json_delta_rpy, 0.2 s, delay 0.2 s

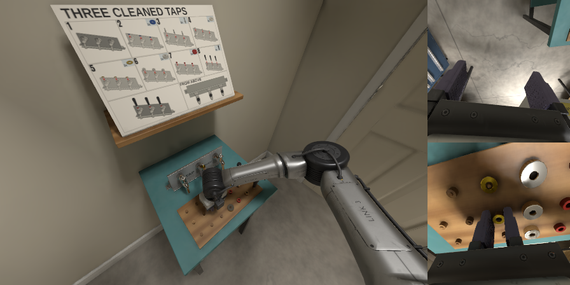R 473 -105 831, 0 0 -100, 31 -95 0, 19. L 356 353 1175, 0 0 -100, 0 -100 0, 94. Base. Head -19 44. Camera 238 -26 1425, 68 -23 -69, -32 -95 0

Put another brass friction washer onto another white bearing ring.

{"right": {"position": {"x": 14.6, "y": 15.7, "z": 34.4}, "rotation": {"roll": 0.5, "pitch": -0.2, "yaw": 0.0}, "grip": 0.16}}
